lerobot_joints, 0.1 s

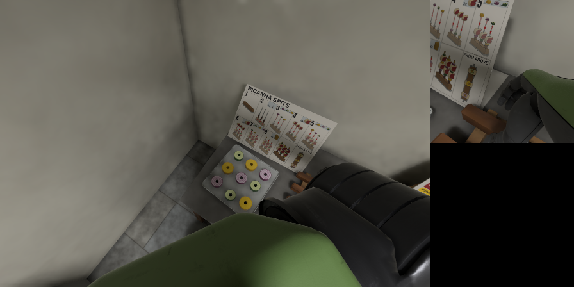R joints -37 46 51 24 95, 176 -563 90, 31 31 -90, 70 -71 0, 48, tips 15 15 124, 23 78 125, 6 78 125, -10 40 66. Torso joints 877. Base. Camera 111 -27 895, 46 -20 -87, -40 -92 0
{"j1.pos": -36.5, "j2.pos": 45.9, "j3.pos": 51.1, "j4.pos": 24.1, "j5.pos": 95.2, "grip.pos": 50, "thumb_x.pos": 15.2, "thumb_y.pos": 15.0, "thumb_z.pos": 124.3, "index_x.pos": 23.4, "index_y.pos": 77.8, "index_z.pos": 125.4, "middle_x.pos": 6.0, "middle_y.pos": 78.0, "middle_z.pos": 124.9, "ring_x.pos": -10.2, "ring_y.pos": 40.2, "ring_z.pos": 66.4, "t1.pos": 876.7, "forward.pos": 0.0, "left.pos": 0.0, "turn_left.pos": 0.0}

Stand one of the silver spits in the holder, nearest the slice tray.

{"j1.pos": -34.9, "j2.pos": 44.8, "j3.pos": 49.4, "j4.pos": 23.6, "j5.pos": 95.1, "grip.pos": 50, "thumb_x.pos": 15.3, "thumb_y.pos": 14.9, "thumb_z.pos": 124.3, "index_x.pos": 23.4, "index_y.pos": 77.3, "index_z.pos": 125.4, "middle_x.pos": 6.5, "middle_y.pos": 77.5, "middle_z.pos": 125.3, "ring_x.pos": -10.2, "ring_y.pos": 40.5, "ring_z.pos": 66.3, "t1.pos": 876.6, "forward.pos": 0.0, "left.pos": 0.0, "turn_left.pos": 0.0}
